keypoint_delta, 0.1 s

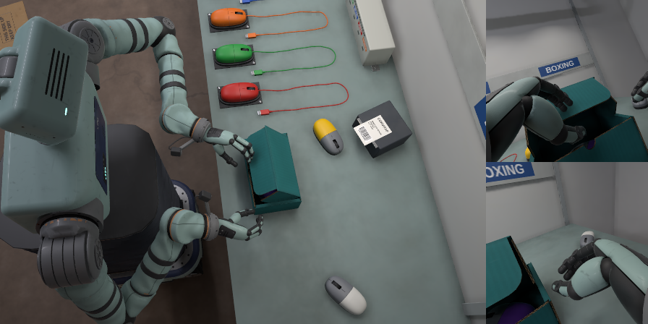R 32 1069 244, 59 55 59, 71 -2 -70, 12, tips 13 26 105, 18 51 105, 4 50 105. L -4 1048 385, 59 60 -55, -73 68 -4, 36, tips 13 -15 104, 18 -64 105, 3 -64 105. Base. Camera 1182, 0 94 34, 100 0 0

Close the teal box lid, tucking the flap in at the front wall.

R544467481476506513488504514t500500500i500501500m500503500 L503501499496504501503499501t500501500i500500500m499498501 B500500500
